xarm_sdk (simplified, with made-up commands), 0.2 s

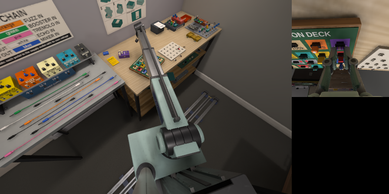R 912 -117 59, -32 -28 -91, 66 -75 -1, 15. Base. Camera 19 152 790, 47 -13 -87, -27 -96 0
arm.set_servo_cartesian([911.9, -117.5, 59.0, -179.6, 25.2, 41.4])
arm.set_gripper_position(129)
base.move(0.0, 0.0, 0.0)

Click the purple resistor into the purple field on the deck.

arm.set_servo_cartesian([912.2, -116.6, 63.9, -179.6, 25.2, 41.4])
arm.set_gripper_position(0)
base.move(0.1, -0.2, 0.0)
